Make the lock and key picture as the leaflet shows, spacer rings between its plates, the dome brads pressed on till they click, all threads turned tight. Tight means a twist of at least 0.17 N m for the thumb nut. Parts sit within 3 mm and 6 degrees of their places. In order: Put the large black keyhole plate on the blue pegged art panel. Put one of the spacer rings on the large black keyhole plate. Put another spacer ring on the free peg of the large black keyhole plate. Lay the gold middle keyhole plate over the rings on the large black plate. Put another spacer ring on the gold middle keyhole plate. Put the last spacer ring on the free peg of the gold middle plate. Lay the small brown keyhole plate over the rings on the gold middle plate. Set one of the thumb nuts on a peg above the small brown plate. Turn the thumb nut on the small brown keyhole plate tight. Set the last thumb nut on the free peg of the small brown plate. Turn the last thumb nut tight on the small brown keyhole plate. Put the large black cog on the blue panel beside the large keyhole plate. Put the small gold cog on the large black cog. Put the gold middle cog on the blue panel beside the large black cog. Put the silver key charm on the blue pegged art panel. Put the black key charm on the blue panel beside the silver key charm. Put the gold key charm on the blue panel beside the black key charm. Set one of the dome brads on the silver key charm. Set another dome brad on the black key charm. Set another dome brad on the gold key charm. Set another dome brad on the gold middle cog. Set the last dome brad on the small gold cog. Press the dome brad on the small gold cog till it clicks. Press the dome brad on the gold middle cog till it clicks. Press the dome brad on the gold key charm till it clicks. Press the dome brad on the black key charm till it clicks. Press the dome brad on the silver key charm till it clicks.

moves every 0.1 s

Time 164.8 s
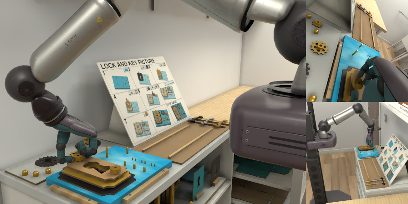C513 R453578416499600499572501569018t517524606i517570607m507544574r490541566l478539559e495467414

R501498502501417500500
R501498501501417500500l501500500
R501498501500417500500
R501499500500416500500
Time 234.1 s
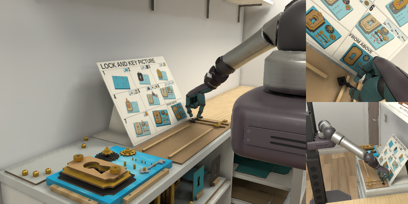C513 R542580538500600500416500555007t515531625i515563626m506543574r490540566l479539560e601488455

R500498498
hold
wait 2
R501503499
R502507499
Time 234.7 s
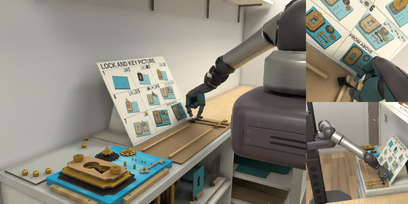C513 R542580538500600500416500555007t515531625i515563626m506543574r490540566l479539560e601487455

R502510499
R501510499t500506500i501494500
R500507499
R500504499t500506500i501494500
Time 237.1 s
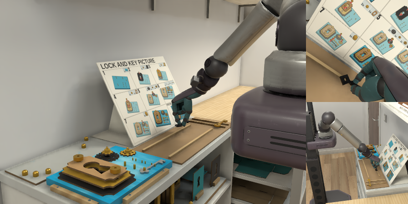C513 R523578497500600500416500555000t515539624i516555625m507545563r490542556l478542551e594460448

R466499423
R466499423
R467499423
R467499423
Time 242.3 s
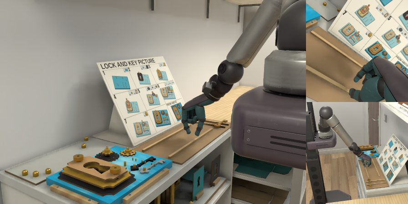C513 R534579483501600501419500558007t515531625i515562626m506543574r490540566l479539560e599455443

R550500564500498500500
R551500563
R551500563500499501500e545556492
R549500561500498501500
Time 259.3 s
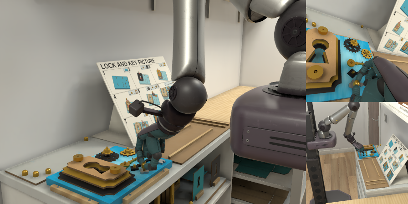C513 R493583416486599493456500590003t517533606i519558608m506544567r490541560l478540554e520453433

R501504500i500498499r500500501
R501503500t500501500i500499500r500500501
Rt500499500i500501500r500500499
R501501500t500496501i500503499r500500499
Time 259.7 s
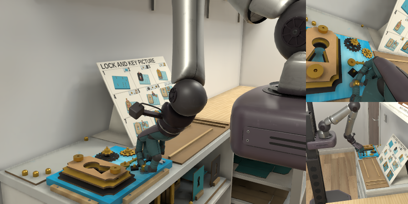C513 R493584416486599493456500590004t517532607i519559608m506544567r490541560l478540554e520455434

Rt500496500
Ri500502500
Rt500501499i499502500m500499503r500500502l500500502
Rm500499505r500498503
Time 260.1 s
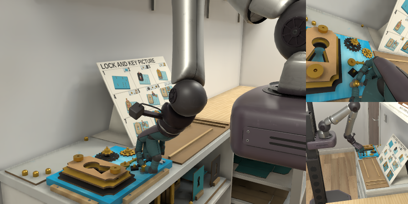C513 R493584416486599493456500590008t517530606i518562608m506544569r490541561l478540555e519455434

Rm500500505r500498503l500500503
R501498500t500498500i500503500m500500502r500499503
R500488500i500502500m500500502
R498477499r500500502l501500501
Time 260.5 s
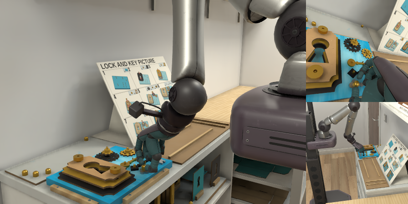C513 R493583416486599493456500590010t517529606i518565608m506543573r490540564l478540558e520454434

R490468500r500500502
R479466500l500500501
R461474501r500501501l500499501
R445484501
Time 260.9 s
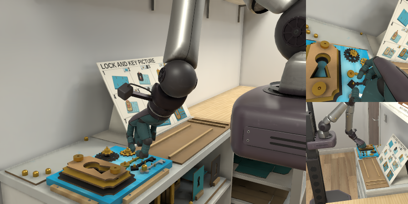C513 R486573416486599493456500590011t517528606i518565608m506543574r490540566l478539559e524442426

R432493501e482498480
R424497501e476507484
R421499501500500500500e472513487
R420500501e470518489
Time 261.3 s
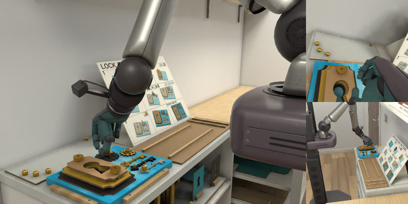C513 R462573417487599493456500590011t517528606i518565608m506543574r490540566l478539559e518443420

R420501501e469522490
R420502502500500500500e468526491
R420502502e468530492
R422503502e468534493
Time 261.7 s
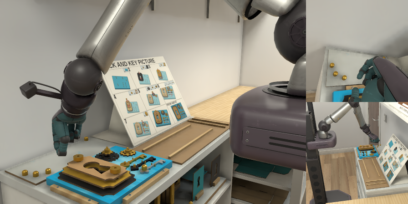C513 R440573417487599493456500590011t517528606i518565608m506543574r490540566l478539559e508450417

R431510501501500500500e468538494
R444518501
R462525501
R478527501
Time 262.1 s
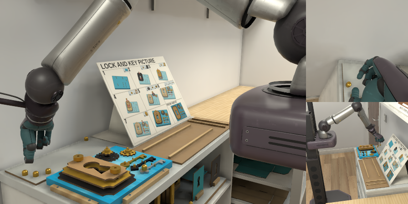C513 R419579417488599494456500590011t517528606i518565608m506543574r490540566l478539559e498462415

R491520501
R497511500
hold
hold
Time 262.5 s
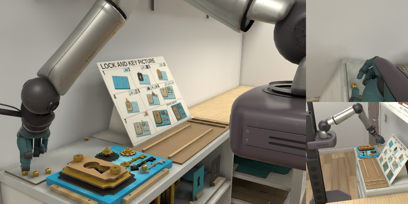C513 R417583418487599494456500590011t517528606i518565608m506543574r490540566l478539559e496467415

hold
hold
R502506501
R502512502
R502516502
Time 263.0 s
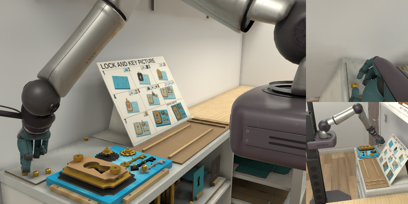C513 R418585418487599494456500590011t517528606i518565608m506543574r490540566l478539559e495468415

R501515502t500505500i500495500
R502511501
R502507501i500495500
Rt500502500i501495500
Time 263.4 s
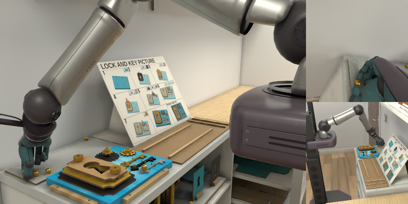C513 R418589418487599494456500590004t518533606i518561608m506543574r490540566l478539559e494471415

Ri501495500
Rt500498499i500499499
Rt500501498i500498498m500500498r500500497l501500498
Rm500500497
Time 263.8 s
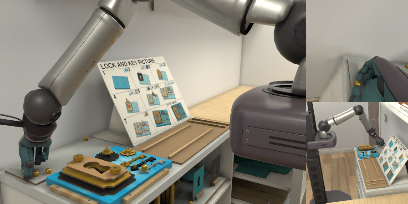C513 R417589418487599494456500590004t518532605i518558607m506543573r490540565l479539559e494471415

Rt500504499i500497499m500500497r500500497l501500497
R501499500m500500497r500500497
R501495500m500500497r500500497l500500498
R501488500m500500497r500500497l500500498
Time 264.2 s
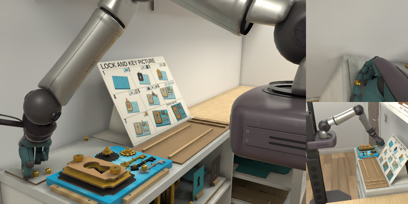C513 R418589418487599494456500590002t518534605i518559607m506543569r490540561l479539556e494471415

R502476500
R504464500t501500500m500500497r500501498l500501498
R511457500500501500500i500498499m500501499l500501499
R520456501500502500500r499501500l500501500
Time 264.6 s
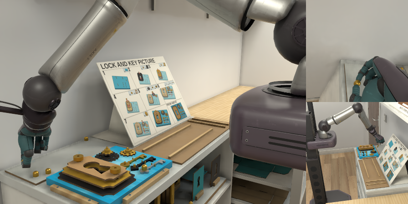C513 R418582418487599494456500590002t518534606i518559608m507544566r490541559l479540554e497464415

R537465501500505500500t499500499m500500501
R552477502500507500500m500500501l500500501
R565488502499509500500
R573494502499510500500
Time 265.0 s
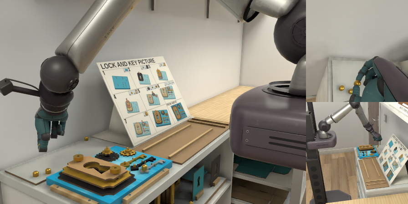C513 R432572418487599495462500592003t518533605i518559607m507544567r490541560l478540554e505453415

R578497503500511499500t500502500i500497499
R580499503500511499500
R580499503500511499500i501496499m500500499l501500499
R579500502500511500500t501503499i501495498r500501499l501501499e523482504
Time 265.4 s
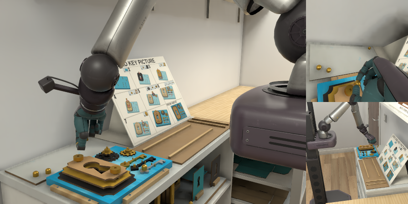C513 R456571419486599496473500596003t518533606i518558608m507544567r490541560l478540554e512444415

R579500502500511500500m500500498r500501498l500501498e522485505
R577502502500511500500e518489507
R567509501500509499500e509499509
R555518501500508499500t500503499
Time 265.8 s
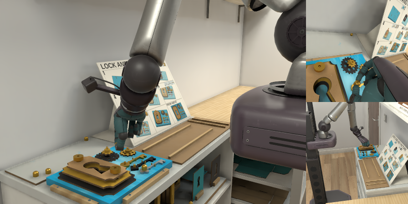C513 R479572420486599498484500599003t518533606i519558608m507544565r490542558l478541552e518440417

R537525501t499502499i500497499m500500501r500500501l501500501
R523527501m500500502
R512520500t500502499r500500502l501499502
R506511499500501500500m500500502
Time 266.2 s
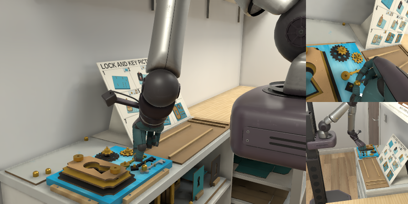C513 R488579420486599498488500599003t517534606i518558608m507544566r490542559l479541553e515447422

hold
hold
R501500500
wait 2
R499502500500500499500
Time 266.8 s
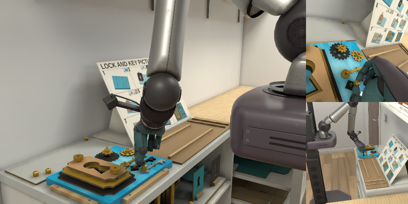C513 R489581420486599499489500599003t518533606i518558608m507544568r490542560l479540554e514448422

R496504499501500498500
R495504499501500497500
R495504499
R497504499501500498500
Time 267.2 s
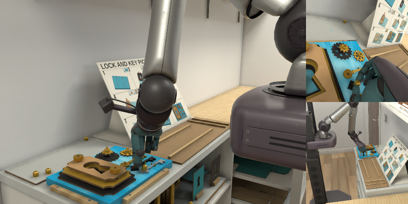C513 R487582420489599499489499599003t518533606i518558608m507544568r490542560l479540554e512449421

R499505500
R500505500
R501504500t500501500i501497499
R501503500i500499500
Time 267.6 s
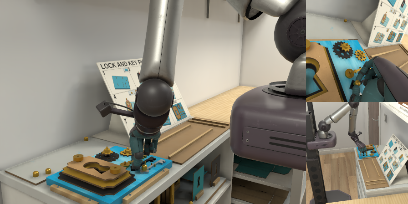C513 R487584420490599500489499599003t518533606i518558608m507544568r490542560l479540554e510451421

R501502500t500499500i500501500
R501501500t500497500i499503500
Rt500496500i499503499
Rt500497500
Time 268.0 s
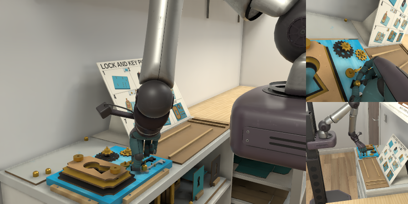C513 R487584420490599500489499599007t518530607i518561608m507544568r490542560l479540554e510452421

Rt500500499i500503500m500500502r500500502l500500502
Rt500501500i500502500m500500504l500499503
Rm500500505r500500502
R501497500t500499500i500502499r500500502l500499503
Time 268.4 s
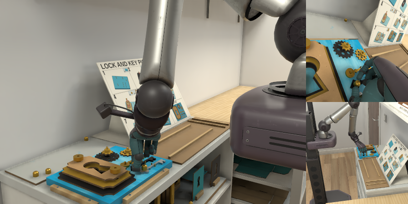C513 R487584420490599500489499599008t518530606i518564608m507544572r490542562l478539557e510452421

R500487500m500500502r500500502
R498475500m500500501r500500502
R489467500500501501500
R476466500500502501500r500499501
